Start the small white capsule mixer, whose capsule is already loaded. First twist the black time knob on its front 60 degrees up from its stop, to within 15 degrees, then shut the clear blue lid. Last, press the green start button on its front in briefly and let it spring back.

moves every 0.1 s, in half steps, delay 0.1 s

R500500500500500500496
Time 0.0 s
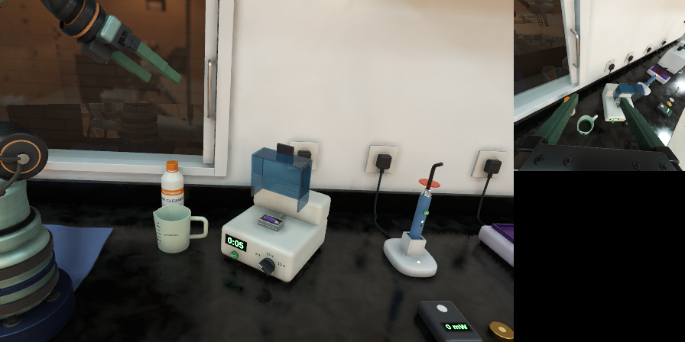C522 R453519422556557560578489438080

R508514494494500499500
R521534485486502498489
R537558475479502495500
R549574469474502495492
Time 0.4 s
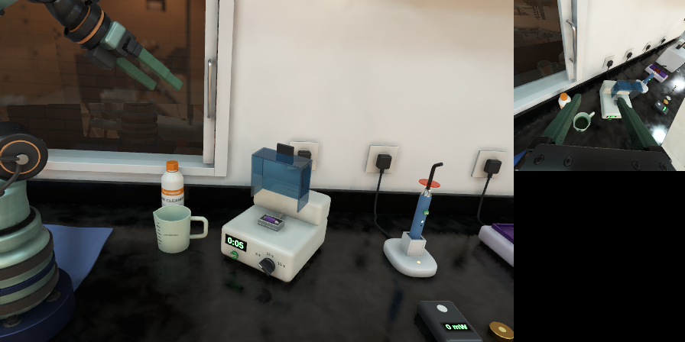C522 R456524420557560556577485438069

R560586463466502498500
R567592460460502507493
R572594457462500509500
R574592455466500508493
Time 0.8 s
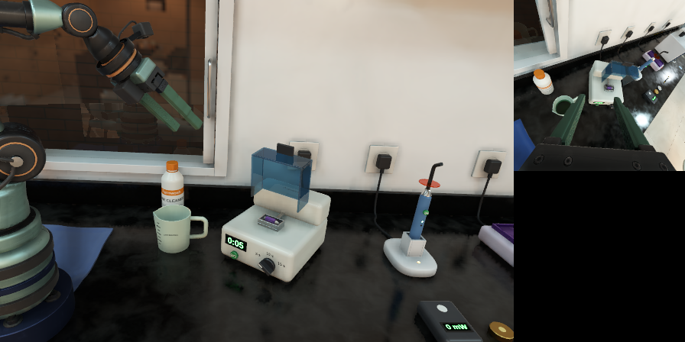C522 R468542413556573539577471443054

R573592454471498504500
R574590453476496501494
R573590451479496498500
R573588451480496497494
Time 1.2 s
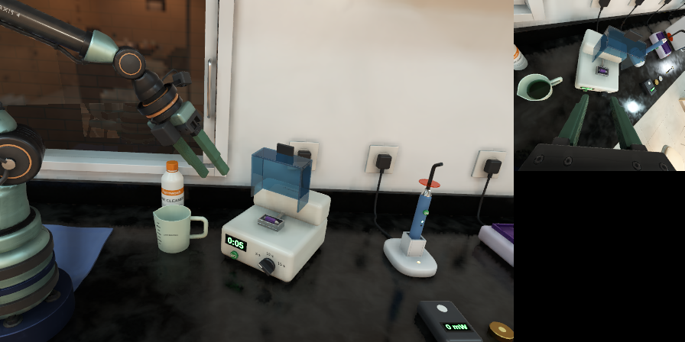C522 R484562405554581525579462452041

R572588449483496490500
R570588451485496483497
R564584455489496481500
R557576466492496479500
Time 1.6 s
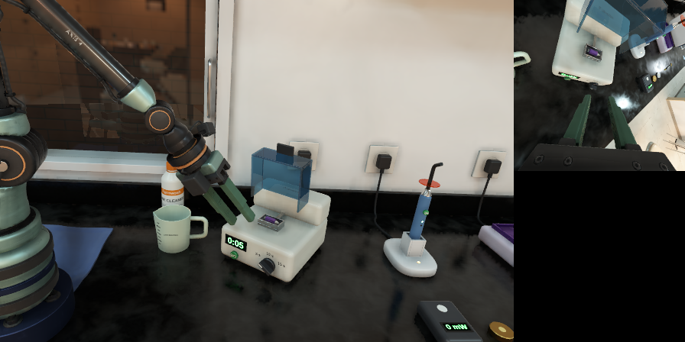C522 R498580395558579517578452459032

R543564478495496479500
R528550491497498482500
R516530498500498487500
R507512500
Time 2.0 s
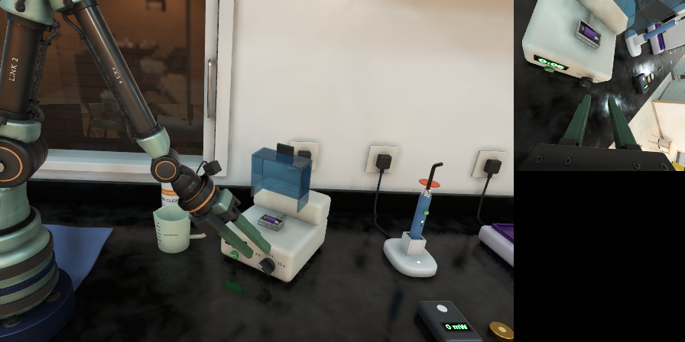C522 R506593392568572516572441463032

hold
hold
R500514503500500497500
R499530506501498494500
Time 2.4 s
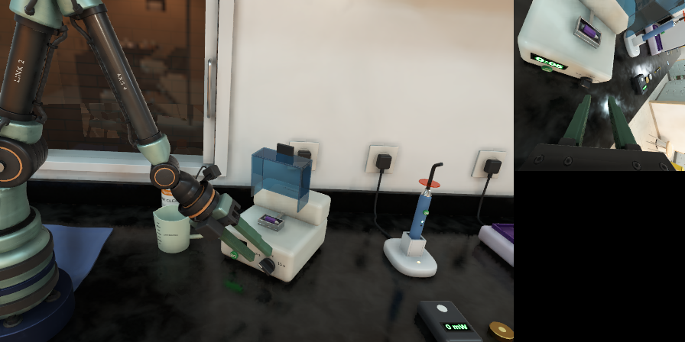C522 R507594392569570516570439463032

R499546508501498492500
R502554513503496490500
R508552521503496490500
R516542525502494493500
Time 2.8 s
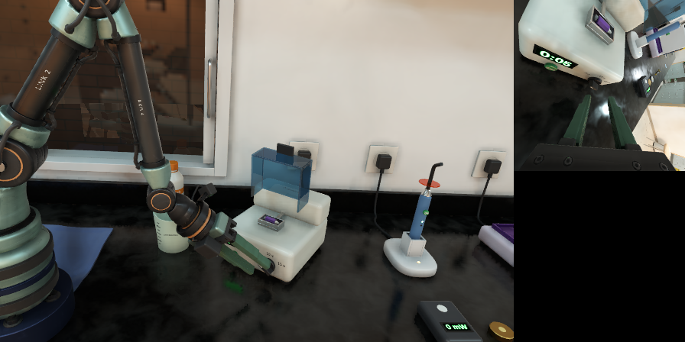C522 R507604394573566519568436463032

R518526524
R517512520500496500500
R510504513
hold
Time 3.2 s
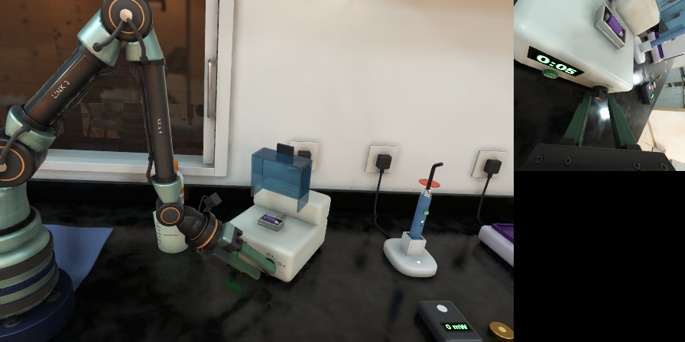C522 R510609399574564521567435465032

hold
R500500500500500500481
hold
hold
hold
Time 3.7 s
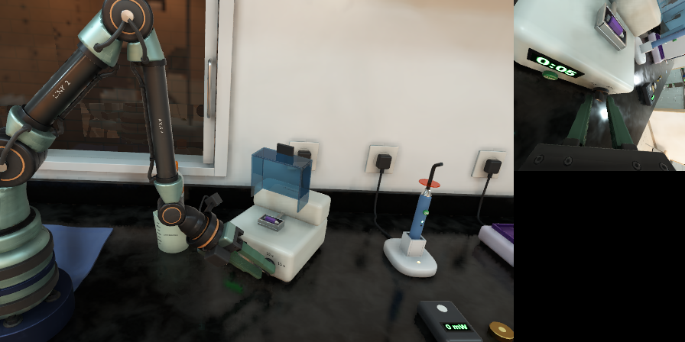C522 R510609399573564521567435465014

hold
R500500500500502510500
R500500500500506520500
R499502498500508530500
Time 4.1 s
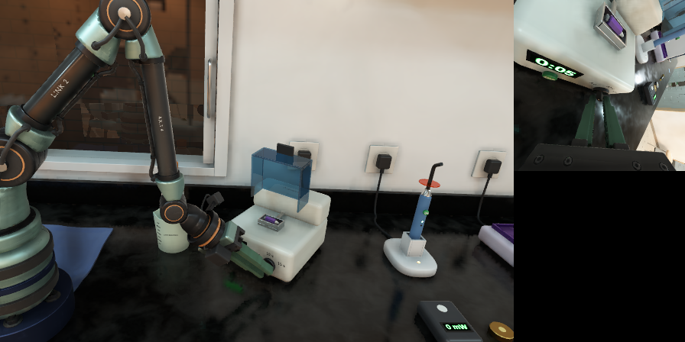C522 R510609399570568521570438465013

R500502500498508534500
R498502501496508535500
R498500501496510535500
R498500501496510535500
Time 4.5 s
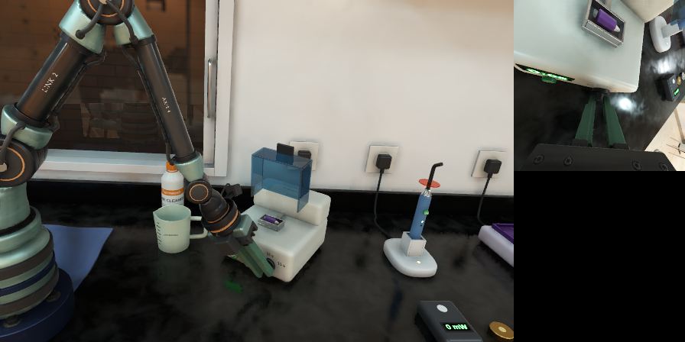C522 R510610399553584515581456461013

R500500503495510534500
R500502503495510534500
R498502501493510535500
R498500501493508535500
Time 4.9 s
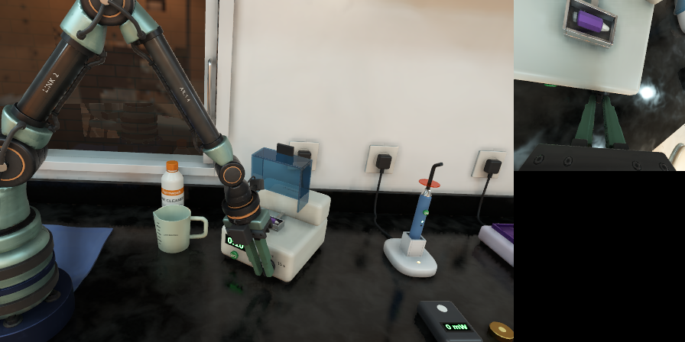C522 R510609399531595509587476456013

R498500501492508533496
R498500501493508528500
R500500500494506519514
R500500497
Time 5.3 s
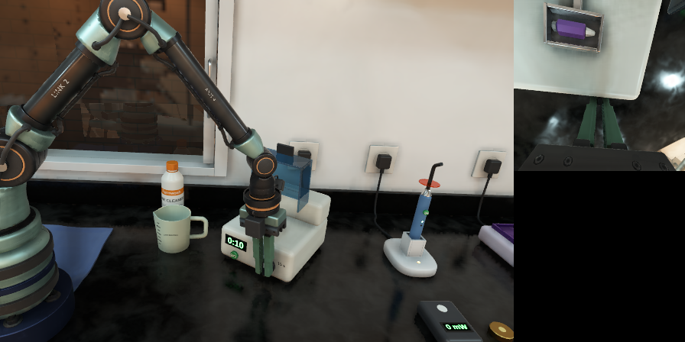C522 R509609399509600503587493452009

hold
R499502496500500500500
hold
R500500500
